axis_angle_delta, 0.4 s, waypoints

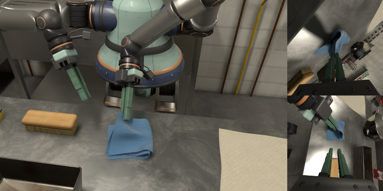R 429 -93 110, 42 47 -78, 88 0 48, 15. L 447 26 59, 82 5 -57, 33 78 54, 3. Camera 986 155 608, -76 -11 -65, -14 99 0

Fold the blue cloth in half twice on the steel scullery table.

right position: 0.0 0.0 0.0
left position: 1.5 2.6 2.1; rotation: -0.68 -0.23 0.70 30.0; gripper: 0.0
